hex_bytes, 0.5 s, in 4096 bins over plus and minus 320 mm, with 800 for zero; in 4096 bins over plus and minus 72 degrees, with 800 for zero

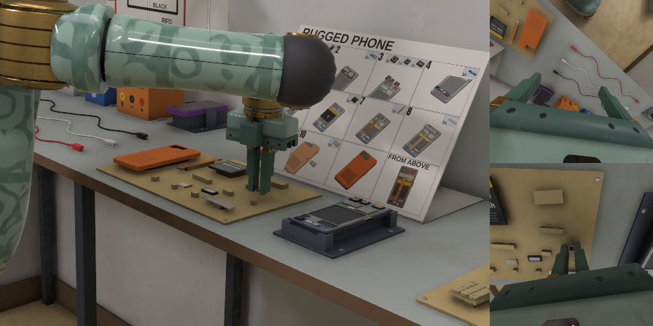R 41 401 1224, 0 100 0, 85 1 -53, 12. L -306 122 1540, 1 100 0, -93 1 37, 110. Camera 429, 1 29 96, 100 -4 0

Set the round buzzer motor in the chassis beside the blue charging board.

6CB9EF71C7FE8088D9EA6800800800800800800000
